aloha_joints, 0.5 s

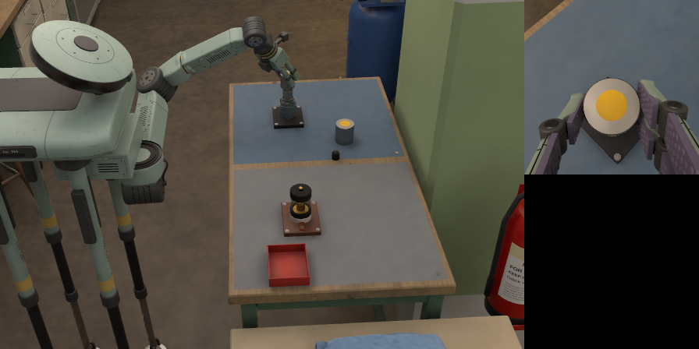R joints -95 107 60 93 97 96 -46, 638 431 166, 38 41 -83, 72 -69 -1, 45. Torso joints 551. Base. Camera 611 -1439 1196, -3 79 -61, 100 1 -3
[-1.649, 1.862, 1.044, 1.623, 1.696, 1.673, -0.803, 0.38, 0.551, 0.000, 0.000, 0.000]

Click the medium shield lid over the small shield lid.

[-1.664, 1.831, 1.065, 1.672, 1.716, 1.652, -0.827, 0.29, 0.551, 0.000, 0.000, 0.000]
